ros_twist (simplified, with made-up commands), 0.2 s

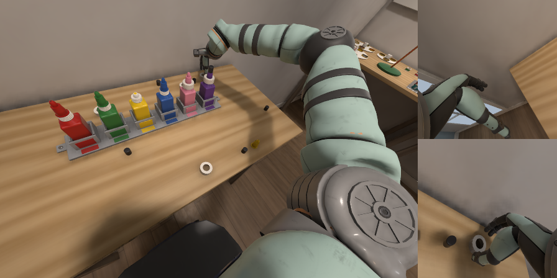R 702 -407 35, 0 0 -100, 94 -34 -1, 47, tips 13 10 104, 18 69 105, 3 69 105. L 441 388 285, 0 1 -100, -95 -30 0, 81, tips 13 10 103, 18 -89 104, 3 -90 105. Base. Camera 216 -46 406, 38 -41 -83, -53 -83 17

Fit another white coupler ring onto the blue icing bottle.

right_twist: {linear: {x: 0.000, y: -0.002, z: -0.070}, angular: {x: 0.00, y: 0.00, z: 0.00}}
right_gripper: {position: 0.029}
right_thumb: {thumb_x: 0.000, thumb_y: 0.046, thumb_z: 0.000}
right_index: {index_x: 0.000, index_y: -0.044, index_z: 0.000}
right_middle: {middle_x: 0.000, middle_y: -0.046, middle_z: 0.000}
left_twist: {linear: {x: 0.000, y: 0.000, z: 0.000}, angular: {x: 0.00, y: 0.00, z: 0.00}}
left_gripper: {position: 0.081}
left_thumb: {thumb_x: 0.000, thumb_y: 0.000, thumb_z: 0.000}
left_index: {index_x: 0.000, index_y: 0.000, index_z: 0.000}
left_middle: {middle_x: 0.000, middle_y: 0.000, middle_z: 0.000}
cmd_vel: {linear: {x: 0.000, y: 0.000}, angular: {z: 0.00}}
